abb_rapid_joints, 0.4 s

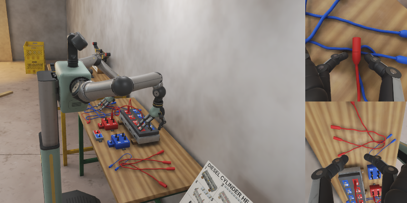R joints 144 62 -140 109 -84 21 -47, 460 -418 293, -1 0 -100, -100 10 1, 33, tips 0 -26 145, 23 102 129, 0 25 146, -23 102 129. L joints 96 51 -138 83 -75 -4 -20, 423 552 31, -28 43 -86, 81 59 3, 34, tips 0 27 145, 23 -101 131, 0 -25 146, -23 -97 134. Torso joints 829. Base. Camera -190 -1624 1026, 42 82 -38, 90 -42 9
T_ROB_R: MoveAbsJ [144.5,62.0,-139.7,109.3,-83.8,21.5,-46.6], vmax, fine, tool0;
T_ROB_R: g_MoveTo 33.2;
T_ROB_R: Set_thumb [0.0,-26.1,144.6];
T_ROB_R: Set_index [23.0,102.0,129.0];
T_ROB_R: Set_middle [0.0,24.8,146.2];
T_ROB_R: Set_ring [-23.0,102.0,129.4];
T_ROB_L: MoveAbsJ [95.8,50.5,-137.9,83.4,-75.4,-4.2,-20.2], vmax, fine, tool0;
T_ROB_L: g_MoveTo 34.3;
T_ROB_L: Set_thumb [0.0,27.1,144.7];
T_ROB_L: Set_index [23.0,-101.1,130.6];
T_ROB_L: Set_middle [0.0,-24.9,146.0];
T_ROB_L: Set_ring [-23.0,-97.3,133.7];
Set_torso [829.3];
Set_base [0.0,0.0,0.0];

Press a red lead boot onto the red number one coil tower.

T_ROB_R: Set_thumb [0.0,-26.8,144.2];
T_ROB_R: Set_index [23.0,101.6,129.6];
T_ROB_R: Set_middle [0.0,24.9,146.2];
T_ROB_R: Set_ring [-23.0,102.3,129.1];
T_ROB_L: MoveAbsJ [95.8,50.6,-137.9,83.5,-75.4,-4.2,-20.2], vmax, fine, tool0;
T_ROB_L: g_MoveTo 21.6;
T_ROB_L: Set_thumb [0.0,19.8,144.6];
T_ROB_L: Set_index [23.0,-103.1,129.4];
T_ROB_L: Set_middle [0.0,-19.2,146.0];
T_ROB_L: Set_ring [-23.0,-102.0,129.2];
